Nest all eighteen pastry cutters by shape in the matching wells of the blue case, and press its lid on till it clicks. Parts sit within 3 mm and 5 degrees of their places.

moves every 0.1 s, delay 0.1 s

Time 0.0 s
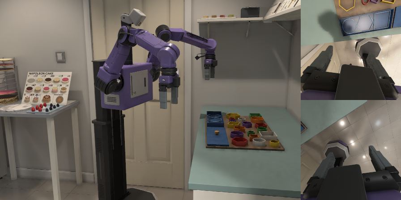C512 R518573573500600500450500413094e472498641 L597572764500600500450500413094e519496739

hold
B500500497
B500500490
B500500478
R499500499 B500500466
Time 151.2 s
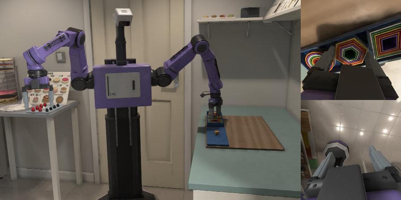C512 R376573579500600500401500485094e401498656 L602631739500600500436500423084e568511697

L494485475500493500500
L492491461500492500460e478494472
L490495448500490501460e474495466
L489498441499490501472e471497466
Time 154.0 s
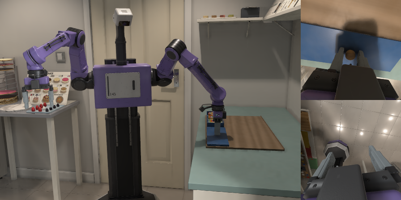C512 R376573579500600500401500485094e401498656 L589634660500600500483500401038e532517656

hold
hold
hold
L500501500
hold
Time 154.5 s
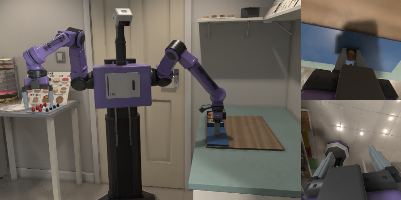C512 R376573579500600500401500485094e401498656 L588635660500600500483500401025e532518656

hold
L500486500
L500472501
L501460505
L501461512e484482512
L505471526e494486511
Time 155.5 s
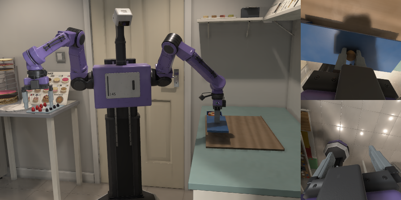C512 R376573579500600500401500485094e401498656 L591620672500600500483500401025e528509663

L511499563e530494516
L511500563e532496518
L512500562e533497520
L513500562e534499522
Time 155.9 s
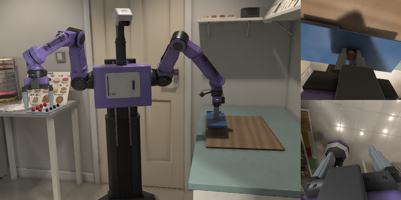C512 R376573579500600500401500485094e401498656 L594620694500600499483499401025e539507669

L513499563e534501523
L512499563
L512500562
L512503560
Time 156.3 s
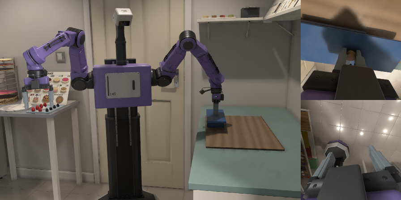C512 R376573579500600500401500485094e401498656 L598620716500600499483499401025e551506678

L511506555
L509511544e528511523
L507512531
L504510517
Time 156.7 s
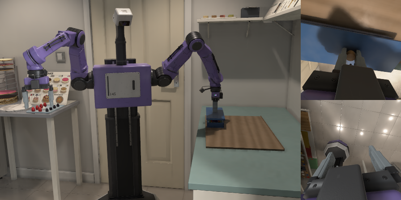C512 R376573579500600500401500485094e401498656 L600622735500600499483499401025e562508689

hold
hold
hold
hold
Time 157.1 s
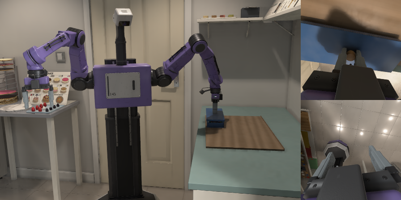C512 R376573579500600500401500485094e401498656 L601624740500600500483500401025e565511692

hold
L500501500
L500502500
L500505500
L500506500
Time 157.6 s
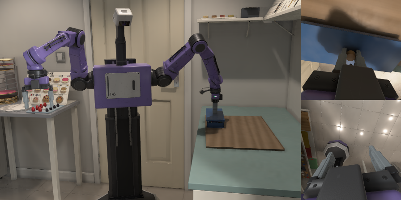C512 R376573579500600500401500485094e401498656 L601625740500600500483500401025e565511692

L500507500
L500506500
L500506500
L500505500
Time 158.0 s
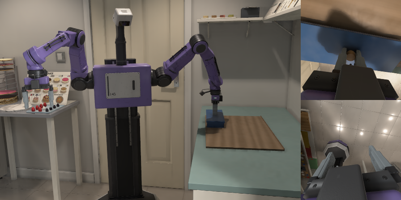C512 R376573579500600500401500485094e401498656 L601627740500600500483500401025e567512693

hold
hold
hold
L499503500
L499506500
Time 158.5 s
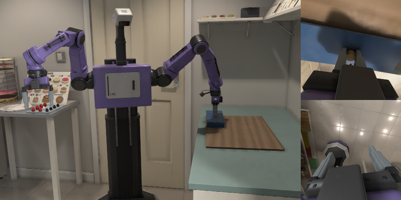C512 R376573579500600500401500485094e401498656 L602629740500600500483500401025e567512693

L499509500
L499512500
L499513500
hold
